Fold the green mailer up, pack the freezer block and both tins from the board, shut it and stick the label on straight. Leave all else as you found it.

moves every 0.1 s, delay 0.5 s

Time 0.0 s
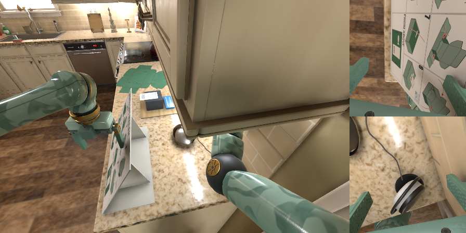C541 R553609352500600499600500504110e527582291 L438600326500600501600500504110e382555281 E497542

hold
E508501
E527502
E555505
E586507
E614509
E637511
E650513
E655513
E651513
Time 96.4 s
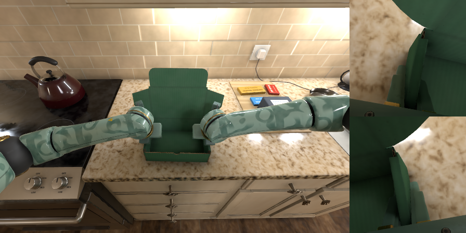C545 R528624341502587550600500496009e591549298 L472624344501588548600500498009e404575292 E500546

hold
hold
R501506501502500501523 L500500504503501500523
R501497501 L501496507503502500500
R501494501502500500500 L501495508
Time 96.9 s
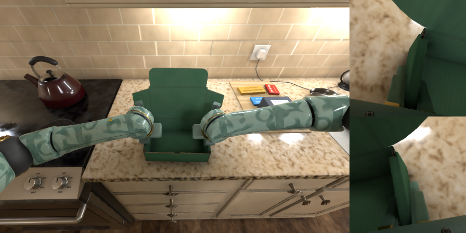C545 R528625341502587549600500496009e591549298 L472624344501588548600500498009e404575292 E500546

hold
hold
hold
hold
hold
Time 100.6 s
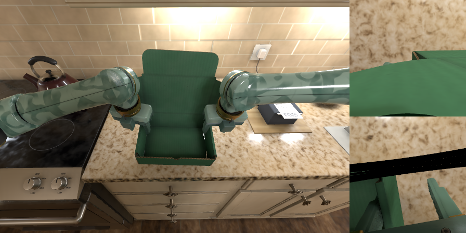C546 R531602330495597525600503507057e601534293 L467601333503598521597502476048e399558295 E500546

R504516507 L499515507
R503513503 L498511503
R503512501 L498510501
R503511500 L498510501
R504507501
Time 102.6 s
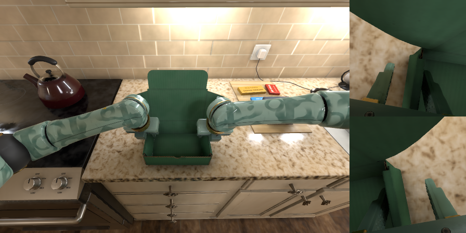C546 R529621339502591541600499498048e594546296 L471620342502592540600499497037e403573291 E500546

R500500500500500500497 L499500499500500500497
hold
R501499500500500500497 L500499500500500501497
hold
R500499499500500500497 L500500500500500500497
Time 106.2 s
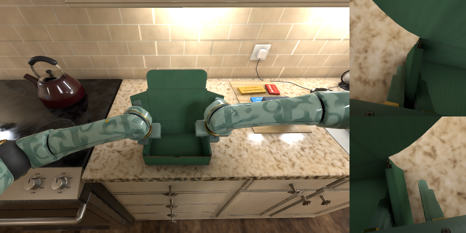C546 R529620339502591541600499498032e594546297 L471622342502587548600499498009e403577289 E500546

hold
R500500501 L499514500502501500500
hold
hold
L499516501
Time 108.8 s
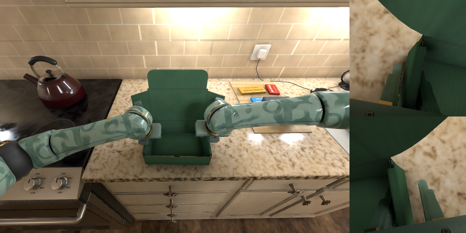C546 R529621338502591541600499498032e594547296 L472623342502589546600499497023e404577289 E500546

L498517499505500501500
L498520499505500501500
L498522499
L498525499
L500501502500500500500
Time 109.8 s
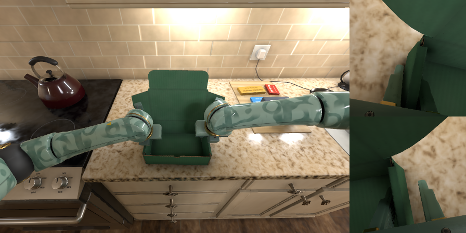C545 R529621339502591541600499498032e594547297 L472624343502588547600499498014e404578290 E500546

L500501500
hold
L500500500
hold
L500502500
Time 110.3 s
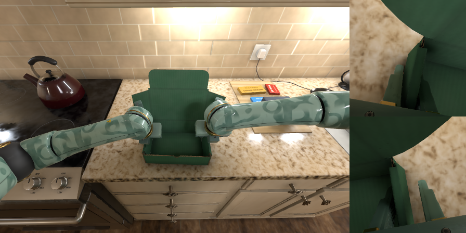C546 R529621338502591541600499498032e594547296 L472623343502587549600499498015e404578289 E500546

L500505499
L499507499
L499508499
L499508499
hold
hold
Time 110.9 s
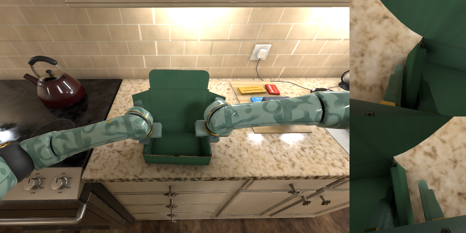C546 R529621338502591541600499498032e594547297 L472623344502587550600499498015e404578289 E500546

L499507500502500500497
hold
L499508500
hold
L499508500502500501496
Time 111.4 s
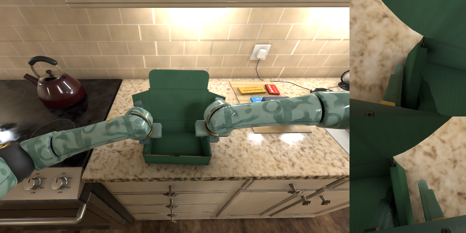C546 R529621339502591541600499498032e594547297 L472623343502587549600498498014e404578289 E500546

hold
hold
L500509500
L500509500502500500497
hold
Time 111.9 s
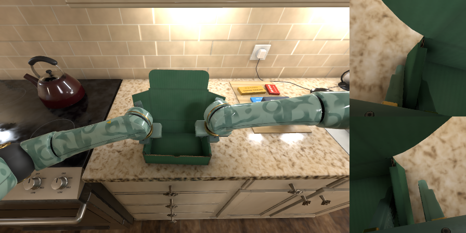C546 R529621339502591541600499498032e594547297 L472624344502587549600498498010e404578289 E500546

hold
R495495501498500501515
R490490500496500502530
R490486500497500503500
R492483501499500504511
R497481501500500507500
R501480501500500508517
R506480501500500506500
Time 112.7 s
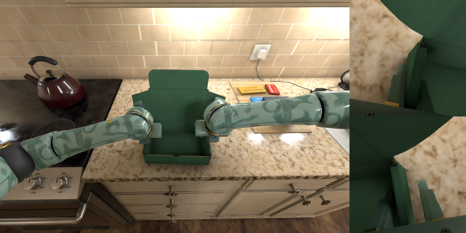C546 R528619339501592539600500498052e593545298 L472624344502587549600499498009e404578289 E500546

R508480500500500504515
R511480499499500502500
R511480498498500500500
R508479492495499498500
R505478485491499497503
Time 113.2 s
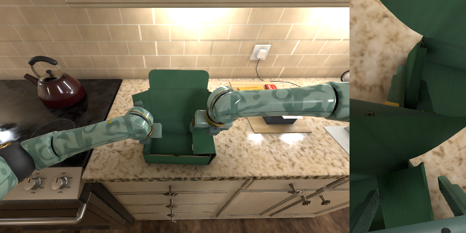C546 R526609339491592538599511498091e598541295 L472624344502587549600499498009e404578289 E500546

R503478480489499496500
R501479480489499496500
R500488488493500497500
R500497496
hold
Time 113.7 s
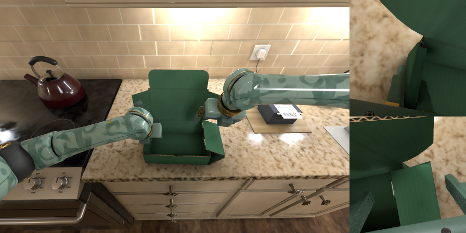C546 R531597335489594533599512498109e603533291 L472624344502587549600499497009e404578289 E500546

hold
hold
hold
hold
R499501502
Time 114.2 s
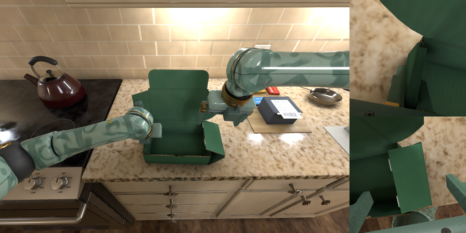C546 R532590328494597521600507498109e602527291 L472624344502587549600499497009e404578289 E500546

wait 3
R496502498500489497500
R492503496500478494500
R491503495501474493500
R492503495501474493500
R491504495501474493500
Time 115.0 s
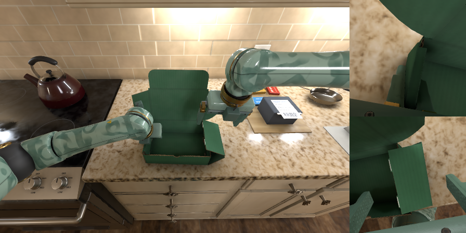C546 R531590329494597521600507498109e602528291 L472624344502587549600499497009e404578289 E500546

R491504495501475493500
R491504495501475493500
R492503495501475493500
R492503495501475494500
R491504495501475494500
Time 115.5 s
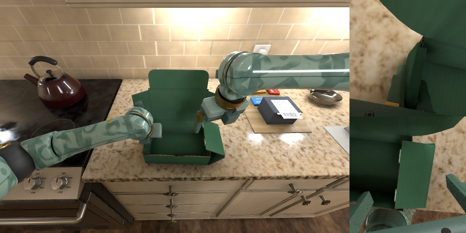C546 R527592326496598520590494544109e598529294 L472624344502587549600499497009e404578289 E500546

R491504496501475493500
R491503496501475493500
R491503495500475493500
R491505495500476493500
R493508497501480494500
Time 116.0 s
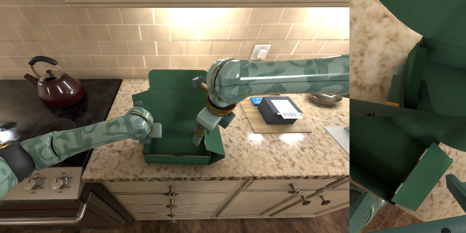C546 R523594323498598521561484578109e593532297 L472624344502587549600499497009e404578289 E500546

R494511498501484496500
R496517500500491498500
R499522501
R500523502500500500500
R502521502
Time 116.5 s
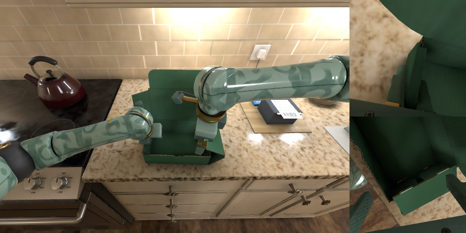C546 R518596320501598522516478596109e588534300 L472624344502587549600499497009e404578289 E500546

R507514502
R512508502
R515503502
R516501502
R517500502
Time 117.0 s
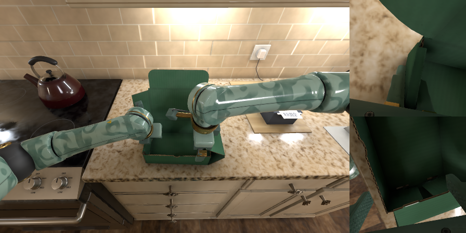C546 R517607320501597522504477597109e587542300 L472624344502587549600499497009e404578289 E500546

R516501502
R509501501
hold
R500500501
hold
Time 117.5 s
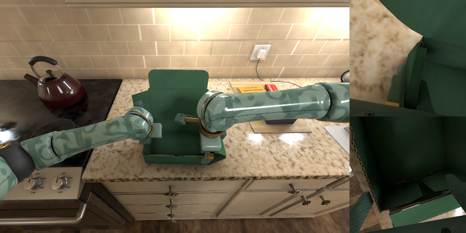C546 R524610321501597523504477597109e595544297 L472624344502587549600499497009e404578289 E500546

R500500502
R500501505499500500500
R500501507498500500500
R500502507497500500500
R500503506497500500500
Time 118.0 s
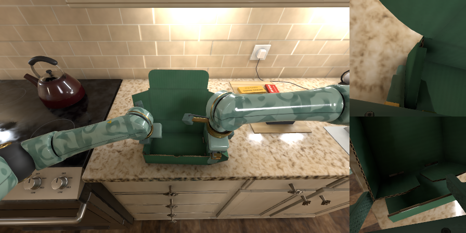C546 R527610321501597523504477597109e597544296 L472624344502587549600499497009e404578289 E500546

R500504505497500501500 L500509500
R499505504496500501500
R499504503497500500500
R500503501499501500496
R500504500499501500500
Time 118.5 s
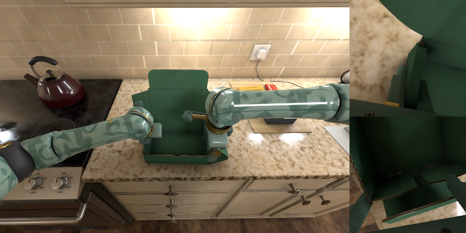C546 R527611323501598518504482598110e596544296 L472624344501587549600500498009e405578290 E500546

R499505499499500500496
R499505499499500500500
R500505499498500500495
hold
R500504500
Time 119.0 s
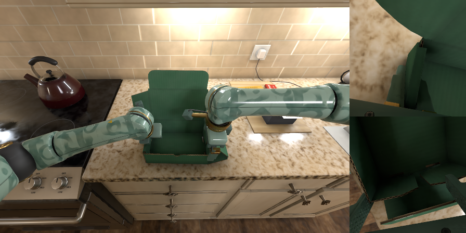C546 R527612323500599514504486599106e596545296 L472624344501587549600500499009e405578290 E500546

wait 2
L501511500
L501514500
L501516500
L501518500502500499507
hold
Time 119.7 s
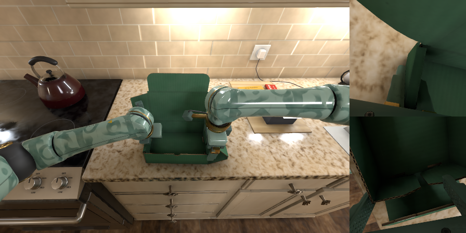C546 R527612323500599513504487599099e596545296 L472624344501587549600500498009e405578290 E500546

L500517500502500499500
hold
hold
hold
hold
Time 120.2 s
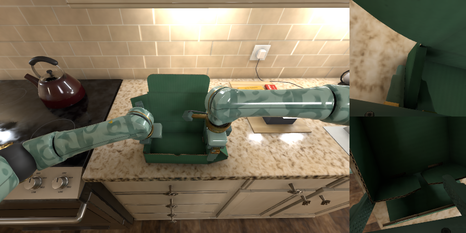C545 R527612323500599513504487599099e596546297 L472624344501588548600500498010e405578290 E500546

L500516501503500499490
hold
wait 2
L501514501
R500502501499500500509 L501513501
R500498502501499500500 L501511501
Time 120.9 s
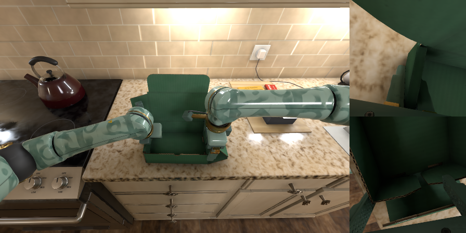C545 R527612323500599513504487599099e596546297 L472624344501588548600500498009e405578290 E500546

R500493504502499500500 L501510500
R493490501502499500500 L501509500
R486490498502500500500
R483491497502500500500
R484490497502500500500
R489483498
R494477499
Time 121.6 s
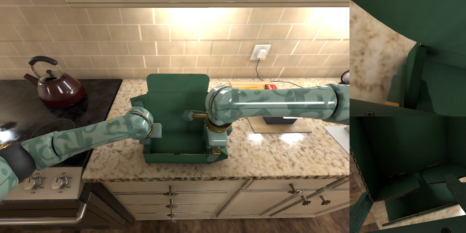C546 R527610323500599516503484599108e595544296 L472624343501588548600499498009e405578289 E500546

R499477501500504502500
R503481503500509504500
R506488505499515507500
R508494506499520510500
R510497506499523511500
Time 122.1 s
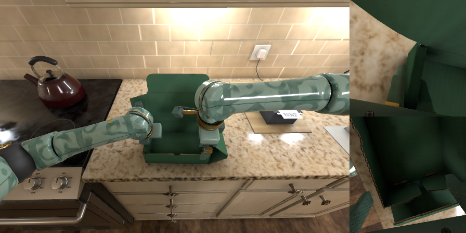C546 R519602321500598519503481598108e590538299 L472624344502588548600499498009e405578289 E500546

R510497506499524512500
R510497507499525512500
R510498507499524512500
R509499508499523512500
R509500509499523512500
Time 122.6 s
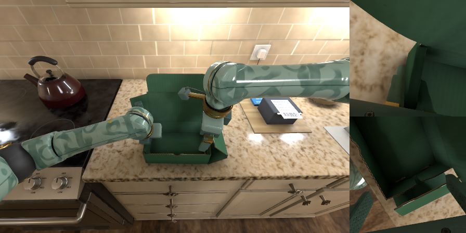C546 R522595323493598519531484594108e597535295 L472624343502588548600499498009e405578289 E500546

R508503511498523513500
R507506512497523514500
R506506513497523515500
R506506514497522515500
R507507514497522514500
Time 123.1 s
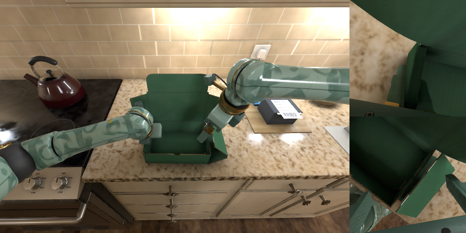C546 R527593327481595524572497569108e607537289 L472624344502588548600499498009e405578289 E500546

R507507513497522514500
R507507514497522515500
R507506513497521514500
R504504508498513508500
hold
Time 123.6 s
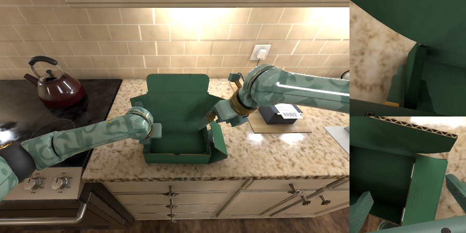C546 R531596334467590530592523530108e613543283 L472624343502588547600499498009e405578289 E500546

hold
hold
R499509501500500503500
R498517501500500505500
R498520501500500505500
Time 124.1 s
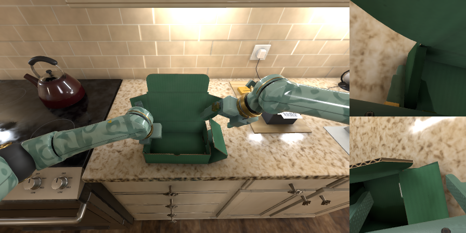C546 R534599339461584538590544497108e616547279 L472624343502588547600499498009e405578289 E500546

R497518502501499505500
R493510501500500502500
R489502501500500498489
R486499501500500496500
R486500501500500495470
